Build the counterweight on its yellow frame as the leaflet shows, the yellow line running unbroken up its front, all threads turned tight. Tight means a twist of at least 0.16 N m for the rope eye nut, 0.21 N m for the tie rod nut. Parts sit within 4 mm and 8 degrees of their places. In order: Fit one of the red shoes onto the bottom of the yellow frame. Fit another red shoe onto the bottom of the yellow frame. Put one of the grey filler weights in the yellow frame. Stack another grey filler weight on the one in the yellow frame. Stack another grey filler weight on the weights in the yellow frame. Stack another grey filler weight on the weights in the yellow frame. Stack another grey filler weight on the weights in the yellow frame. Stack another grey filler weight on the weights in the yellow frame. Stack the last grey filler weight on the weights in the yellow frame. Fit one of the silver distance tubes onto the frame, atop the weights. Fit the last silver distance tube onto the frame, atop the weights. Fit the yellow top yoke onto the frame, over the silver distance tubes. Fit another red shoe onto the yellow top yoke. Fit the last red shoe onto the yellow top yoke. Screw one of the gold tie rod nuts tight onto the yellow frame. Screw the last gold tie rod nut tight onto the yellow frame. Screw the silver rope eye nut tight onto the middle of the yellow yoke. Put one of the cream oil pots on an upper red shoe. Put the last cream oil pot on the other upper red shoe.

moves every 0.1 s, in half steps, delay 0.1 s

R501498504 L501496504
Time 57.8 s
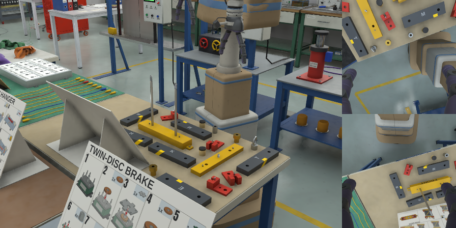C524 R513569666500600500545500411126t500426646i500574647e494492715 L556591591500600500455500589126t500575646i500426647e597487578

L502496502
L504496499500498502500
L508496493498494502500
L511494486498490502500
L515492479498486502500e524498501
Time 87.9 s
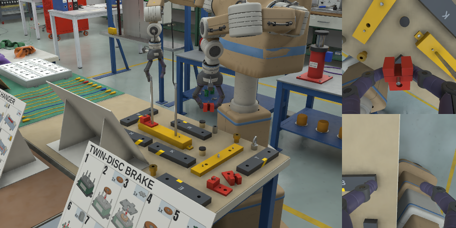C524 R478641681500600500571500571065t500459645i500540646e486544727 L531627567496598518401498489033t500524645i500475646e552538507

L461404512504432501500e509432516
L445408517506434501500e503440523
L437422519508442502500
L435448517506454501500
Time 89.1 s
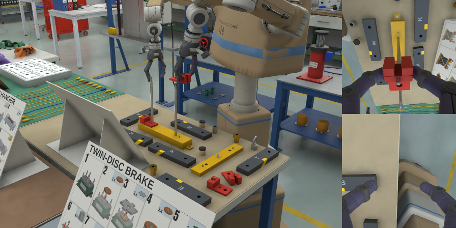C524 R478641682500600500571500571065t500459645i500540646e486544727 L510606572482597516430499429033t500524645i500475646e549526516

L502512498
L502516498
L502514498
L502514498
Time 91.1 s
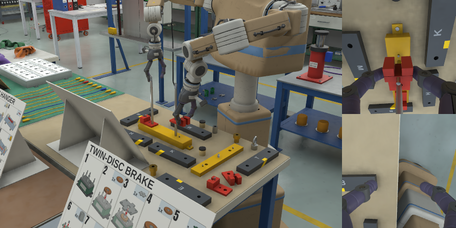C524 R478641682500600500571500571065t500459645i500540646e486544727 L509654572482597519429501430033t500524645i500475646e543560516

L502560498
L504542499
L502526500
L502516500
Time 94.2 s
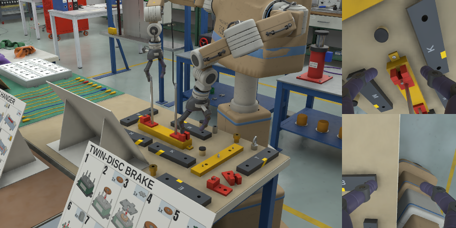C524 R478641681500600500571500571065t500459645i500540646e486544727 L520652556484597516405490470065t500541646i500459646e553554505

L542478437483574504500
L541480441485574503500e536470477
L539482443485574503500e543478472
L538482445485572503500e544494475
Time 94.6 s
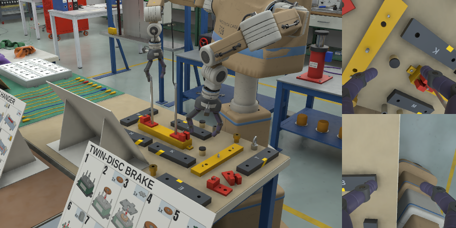C524 R478641681500600500571500571065t500459645i500540646e486544727 L528648543489599512404486524065t500541646i500459646e563549498

L538482447487572501500e544490477
R502498500 L538484445487574501500e548494478
L537482444487574501500e550498478
L538484445488574499500
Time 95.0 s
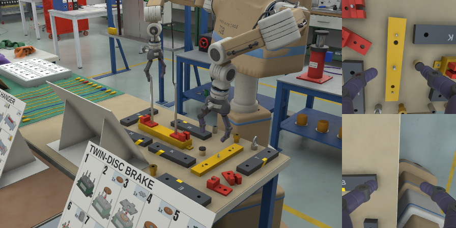C524 R478641681500600500571500571065t500459645i500540646e486544727 L536645531492599508430489571065t500541646i500459646e574548493

L539482443490576498500
L541484441490576498500
L542482439490574498500e556502486
L545482434491574496500
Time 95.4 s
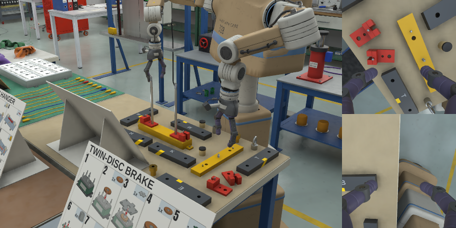C524 R478641681500600500571500571065t500459645i500540646e486544727 L544642519496600504477495597065t500541646i500459646e586547489

L548482430493572496500
L550486431495566497500
L544492440495554497500
L529500461497534497500e516480503
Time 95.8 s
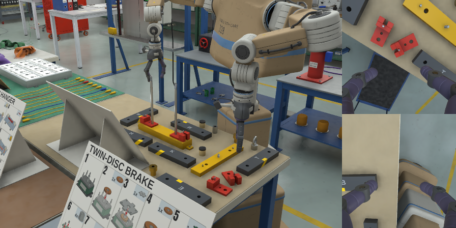C524 R478641681500600500571500571065t500459645i500540646e486544727 L554639504499600501523499597065t500541646i500459646e600548488

L517506479497514497500e489452506
L509502488e482458506
hold
hold
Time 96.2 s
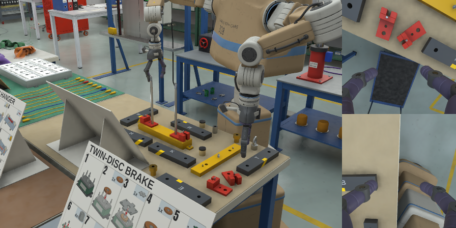C524 R478641681500600500571500571065t500459645i500540646e486544727 L556640501501600500529500596065t500541646i500459646e599541488

hold
hold
B500500499
B501498491
B504494477
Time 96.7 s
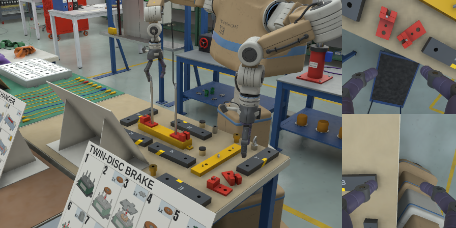C524 R478641682500600500571500570065t500459645i500540646e487544728 L556640501501600500530500596065t500541646i500459646e597541488

B507491461
B509487447
B510485436
B511483431
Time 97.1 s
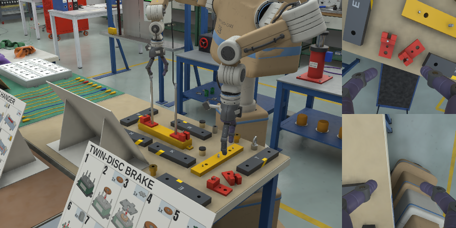C524 R481641697500600500579500561065t500459645i500540646e497544744 L536640508501600500541500591065t500541646i500459646e572541491

B512482428
B511483431
B510486439
B508488450
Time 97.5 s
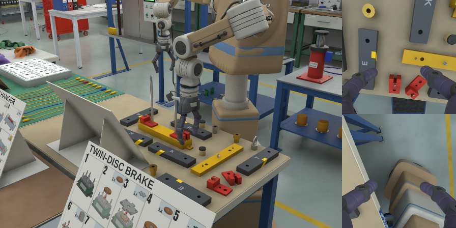C524 R490641721500600500590500544065t500459645i500540646e515544763 L506640525501600499559500581065t500541646i500459646e539541500

B506492465
B503496483
hold
hold
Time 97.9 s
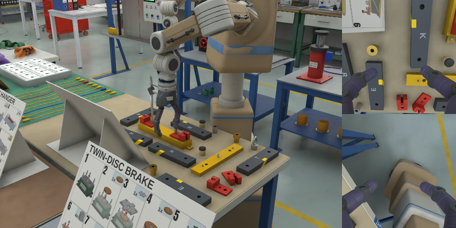C524 R496641730500600500593501536065t500459645i500540646e522544768 L494640534501600499566500576065t500541646i500459646e529541504

hold
hold
hold
hold
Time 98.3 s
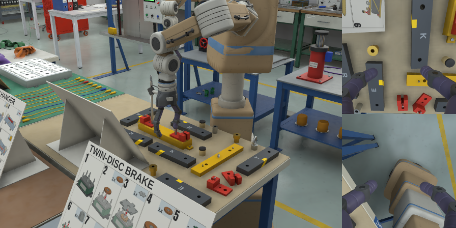C524 R496641730500600500593500536065t500459645i500540646e522544768 L494640533501600499565500576065t500541646i500459646e529541504

hold
Lt500488500i500485500
Lt500481501i500478500
Lt500482500
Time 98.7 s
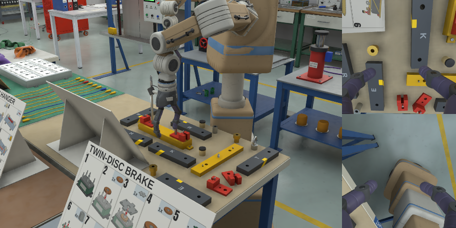C524 R496641730500600500593500536065t500459645i500540646e522544768 L495640533501600499565500576066t500531646i500447647e529541504

Lt500488500
hold
Li500499500
hold
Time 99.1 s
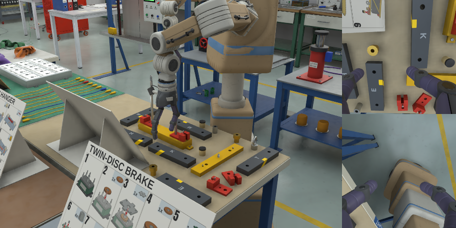C524 R496641730500600500593500536065t500459645i500540646e522544768 L495640533501600499565500576065t500519646i500437647e529541504

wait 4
L502496502
hold
hold
hold
L502480500
L502464498500496500500e514504493
L499464494500476500500e517516489
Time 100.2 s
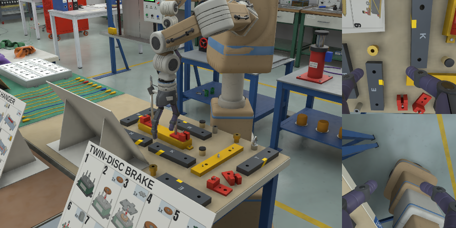C524 R496641730500600500593500536065t500459645i500540646e522544768 L494638533500600499565500576065t500519646i500437647e530541503

L499474485500452500500e514522491
L496488479500436500500e512516492
L495498474498428500500
L495504474498426500500
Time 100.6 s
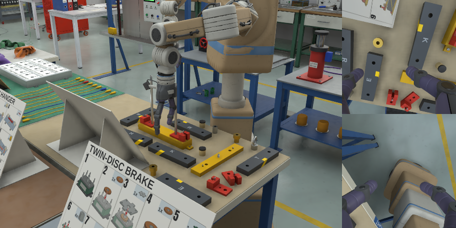C524 R496641730500600500593500536065t500459645i500540646e522544768 L494634530500600500534500594065t500519646i500437647e534545502

L495504476498426500500
L496506479500426502500
L496506479500426502500
L498506481500428502500
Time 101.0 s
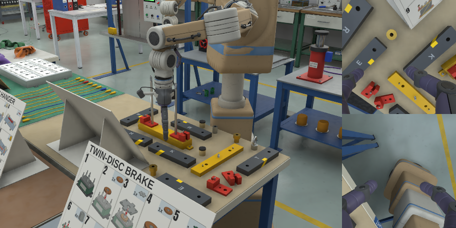C524 R496641730500600500593500536065t500459645i500540646e522544768 L492636525500600500480500598065t500519646i500437647e535547501

L498506481498426500500
L496504481498424500500
L496504483500426500500e498498500
L498504483500426502500e500496500
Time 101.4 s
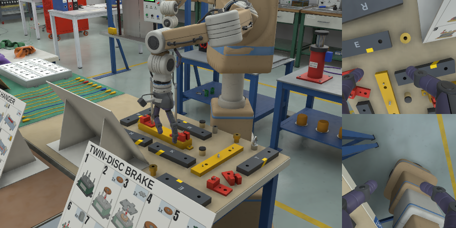C524 R496641730500600500593500536065t500459645i500540646e522544768 L491637520501600500432501573065t500519646i500437647e535548501

L498504483498426502500
L497504485498428502500
L497504485500426502500
L498504483500424500500
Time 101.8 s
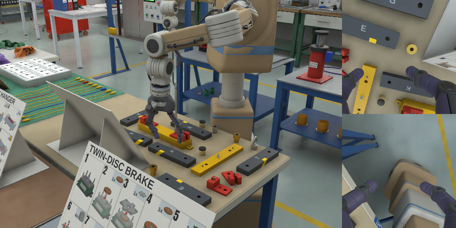C524 R496641730500600500593500536065t500459645i500540646e521544768 L490639517500600499404500527065t500519646i500437647e536549501

L498504483500426500500
L497502485500426502500
L499502485500424502500
L499504485500426500500
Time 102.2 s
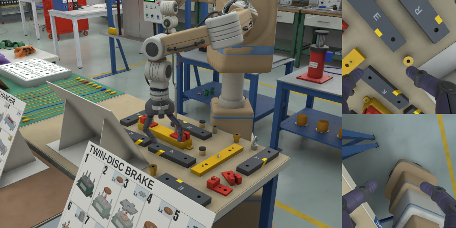C524 R496641730500600500593500536065t500459645i500540646e521544768 L489640513500600500404500473065t500519646i500437647e536550500

L497504485500426500500
L497504485498428500500
L497504485498426500500e491496504
L499504485500426502500e495496503
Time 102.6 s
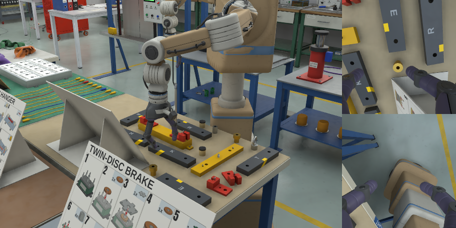C524 R496641730500600500593500536065t500459645i500540646e521544768 L488642510501600500432500427065t500519646i500437647e535550501

L497502485500424502500
L497502485500426500500
L497504485500428500500
L499504485500426500500
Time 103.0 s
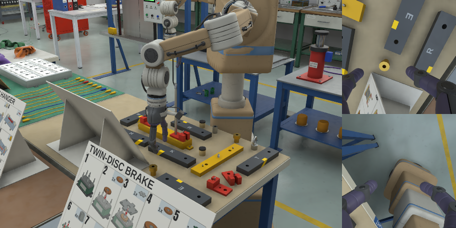C524 R496641730500600500593500536065t500459645i500540646e522544768 L487643506500600500480500402065t500519646i500437647e535551501

L497504485500426502500
L498504483500426502500
L497504485500426500500
L497504485500424500500
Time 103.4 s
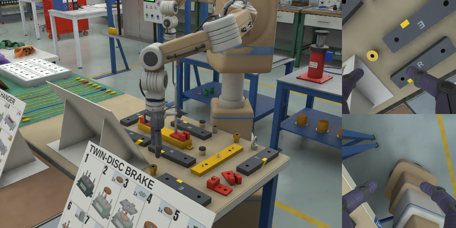C524 R496641730500600500593500536065t500459645i500540646e522544768 L486645502500600500534500406065t500519646i500437647e534552501

L497504485500426500500
L499506484500426500500
L497506485498426500500e486498507
L497506485498426500500
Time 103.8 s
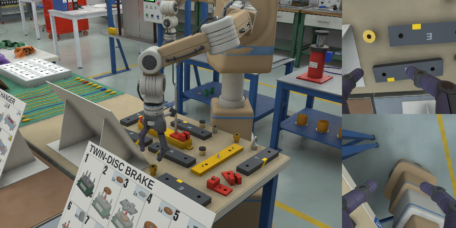C524 R496641730500600500593500536065t500459645i500540646e522544768 L485647499500600500578500438065t500519646i500437647e532553502

L498506483500426502500
L499510484500426502500
L499510484500424500500
L497510485500426500500
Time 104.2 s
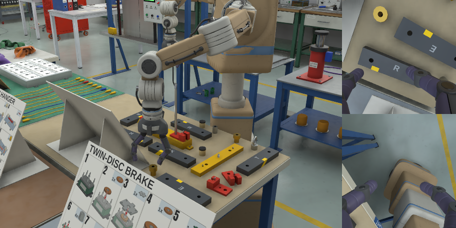C524 R496641730500600500593500536065t500459645i500540646e522544768 L484649495500600500599500487065t500519646i500437647e531554502

L495514485500426502500
L497516485500428502500
L499518485500426500500
L499522487500426500500
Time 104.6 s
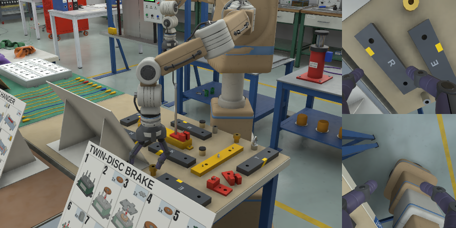C524 R496641730500600500593500536065t500459645i500540646e522544768 L483653491500600500591500541065t500519646i500437647e528557504

L498526491498430500500e481514512
L501526496498452502500e484510507
L502522500500478502500
L503512503
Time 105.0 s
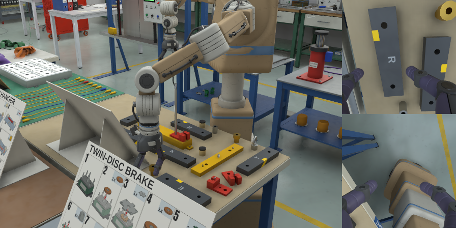C524 R496641730500600500593500536065t500459645i500540646e522544768 L482659490500600500567500574065t500519646i500437647e526559505

hold
hold
L502496500
hold
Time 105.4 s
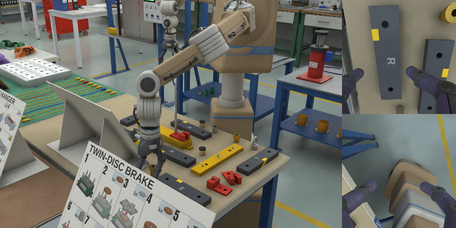C524 R496641730500600500593500536065t500459645i500540646e522544768 L482660490500600500566500575065t500519646i500437647e526560505

hold
L502520502
L502544502498500500500
L502550502
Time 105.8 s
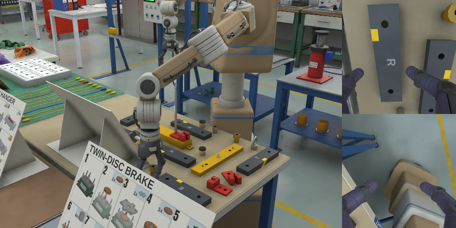C524 R496641730500600500593500536065t500459645i500540646e521544768 L482665490500600500566500575065t500519646i500437647e524563507

L502542500
L502534500
L502524502
hold
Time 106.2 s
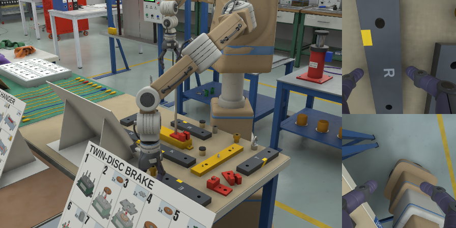C524 R496641730500600500593500536065t500459645i500540646e522544768 L482674489500600500566500575065t500519646i500437647e521568509

L503500503
hold
hold
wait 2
L500496502
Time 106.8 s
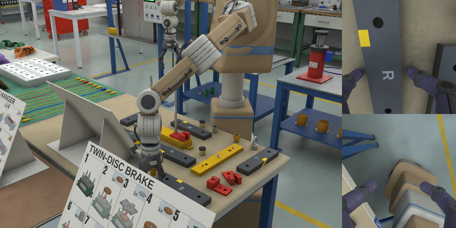C524 R496641730500600500593500536065t500459645i500540646e522544768 L482674490500600500566500575065t500519646i500437647e521568509

hold
hold
hold
Lt500495500i500505500
hold
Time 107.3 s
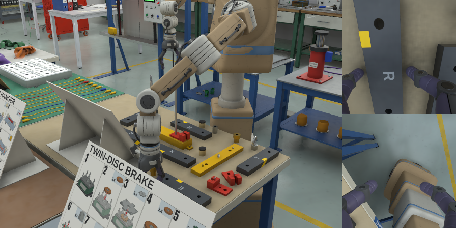C524 R496641730500600500593500536065t500459645i500540646e522544768 L482674490500600500566500575063t500518646i500438647e521568509

Lt500494500i500505500
Lt500495500i500505500
Lt500495500i500505500
Lt500499500i500505500
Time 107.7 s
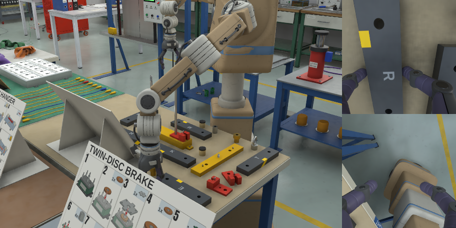C524 R496641730500600500593500536065t500459645i500540646e522544768 L482674490500600500566500575050t500511647i500445647e521568509

L502496502i500505500
Li500505500
Lt500493498i500508501
Lt500482492i500526499
Lt500473485i500543493
Lt500471482i500549489
Lt500471482i500550489
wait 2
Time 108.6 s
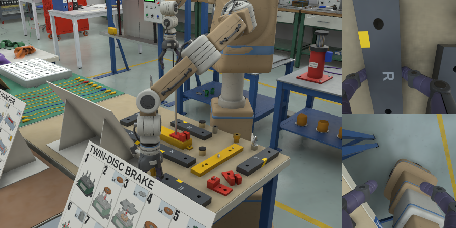C524 R496641730500600500593500536065t500459645i500540646e521544768 L482674490500600499566500575043t500509646i500449647e521568509

L502478500
L502458502500502500500
L507426506500510500500
L519392516500522500500
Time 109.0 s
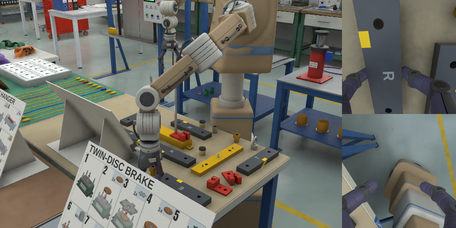C524 R495641729500600500593500536065t500459645i500540646e522544768 L482668490501600500568499573043t500509646i500450647e524564507

L537388537500542502500
L547400559500562502500
L543420575500572500500
L531428582500574500500
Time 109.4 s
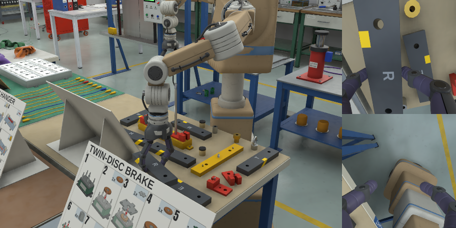C524 R496641730500600500593500536065t500459645i500540646e522544768 L490649500500600500591500541043t500509646i500450647e538555500

L519434584500576500500
L511440580500574500500
L504444577502574500500
L500444576502576500500
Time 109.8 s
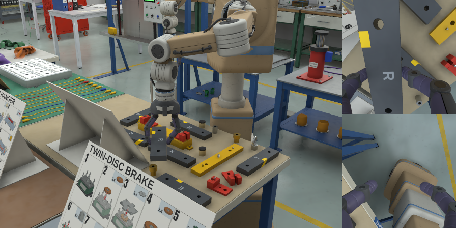C524 R496641729500600500593500536065t500459645i500540646e522544768 L493638517500600500599500488043t500509646i500450647e540553499

Re498500498 L496444575502576500500e465478511
L494446574502576500500e462464514
L490446574500576502500e455458519
L489444571500576502500e454450523
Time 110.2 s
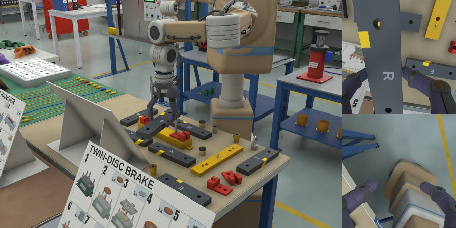C524 R496641729500600500593500536065t500459645i500540646e522544768 L492630530500600500582500443043t500509646i500450647e535549501

L489446571502574500500e455444527
L489446571502574500500e454442535
L487446571502572502500e457444538
L486444575502574502500e458440544
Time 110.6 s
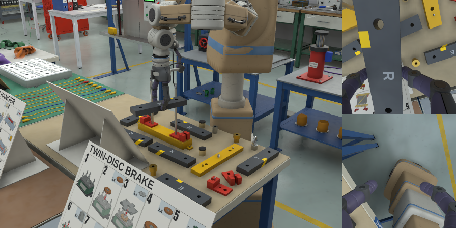C524 R496641729500600500593500536065t500459645i500540646e522544768 L489620546500600499533499406043t500509646i500450647e523535509

L486446575502574500500e459444548
L485444581502576500500e458448554
L485442587504576501500e461452559
L487442589504574501500e464454564
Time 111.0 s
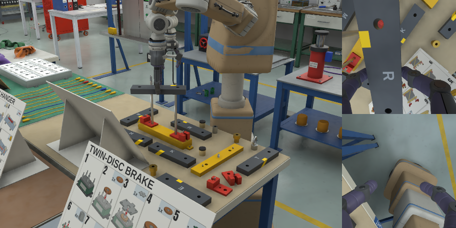C524 R496641730500600500593500536065t500459645i500540646e522544768 L485610562500600499479499402043t500509646i500450647e514524520

L489444598502572500500e462454574
L495452601502566500500t500472483i500549488e463460578
L506470593504554499500e468474571
L517488575504538499500e476488556
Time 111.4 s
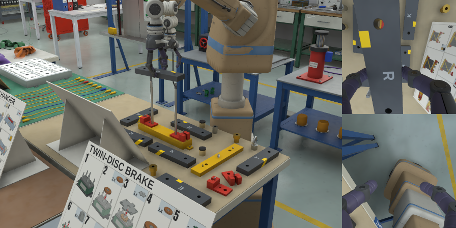C524 R496641730500600500593500536065t500459645i500540646e522544768 L484603583499600499436499423043t500509646i500450647e506516536

L517506545502520498500e481502533
L510514519e484510515
L505508503e494508501
Le498504498
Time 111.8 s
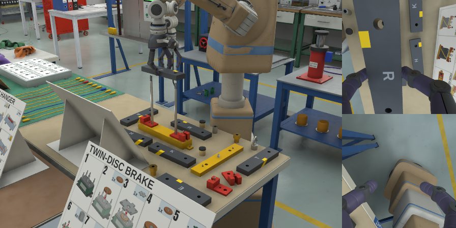C524 R496641730500600500593500536065t500459645i500540646e522544768 L486606589500600499429499429043t500509646i500450647e502517541

hold
L502490498
L502492498504500499500
L503494497506498499500
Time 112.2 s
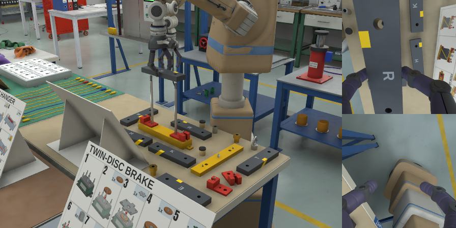C524 R496641730500600500593500536065t500459645i500540646e522544768 L486607589500600500429500429043t500509646i500450647e502517540

L504498493509498498500
L504502493e504508491
L503502497e500504500
Le497502503
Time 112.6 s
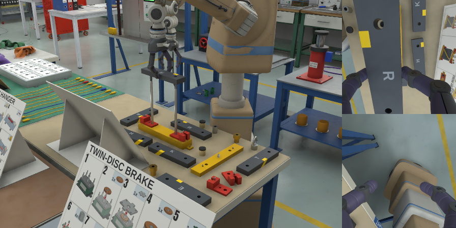C524 R496641730500600500593500536065t500459645i500540646e522544768 L486609588500600503430502429043t500509646i500450647e503519538

L504492501
hold
hold
hold
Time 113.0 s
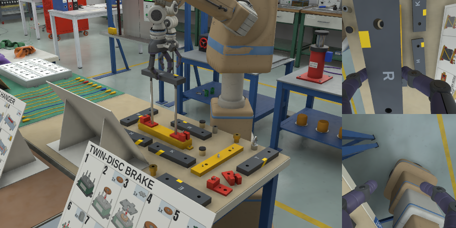C524 R496641730500600500593500536065t500459645i500540646e522544768 L486609588500600503430503429043t500509646i500450647e503519538

hold
hold
L504490499
hold
Lt500473484i500548488
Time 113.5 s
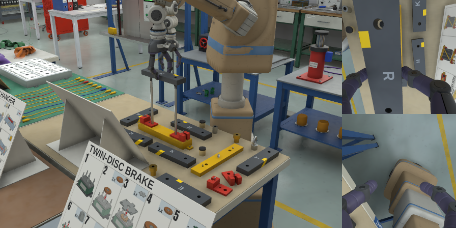C524 R496641730500600500593500536065t500459645i500540646e522544768 L486609588500600503430503429043t500509646i500450647e503519538

hold
hold
L502496500
L502500500
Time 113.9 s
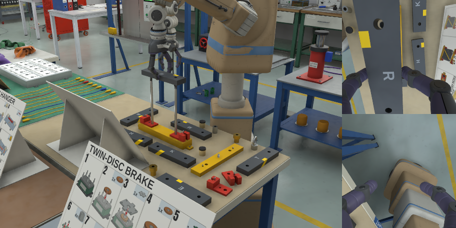C524 R496641730500600500593500536065t500459645i500540646e522544768 L486609588500600503430503429043t500509646i500450647e502520538

L502502500
L502502500
hold
hold
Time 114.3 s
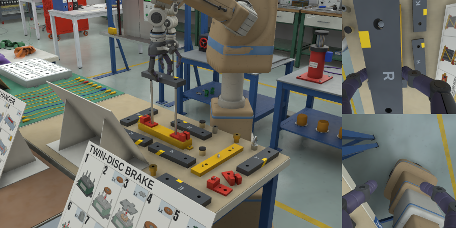C524 R496641730500600500593500536065t500459645i500540646e522544768 L486612588500600503430503429043t500509646i500450647e501521538

hold
L504512501500502498500
L504538501
L504562501
